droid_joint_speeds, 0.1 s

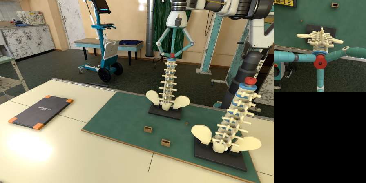R joints 106 60 -101 52 -86 95 -77, 602 -545 1046, 0 0 -100, -36 -93 0, 21, tips 0 -16 166, 14 8 167, -15 9 167. Torso joints 368. Base. Camera 1246 -485 1253, -80 -30 -52, -34 94 -1

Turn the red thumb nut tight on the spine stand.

[-0.02, 0.01, 0.05, 0.01, -0.03, 0.01, 2.21, 0.97, 0.000, 0.000, 0.000, 0.000, 0.000, 0.000, 0.000, 0.000, 0.000, 0.000, 0.000, 0.000, 0.00]
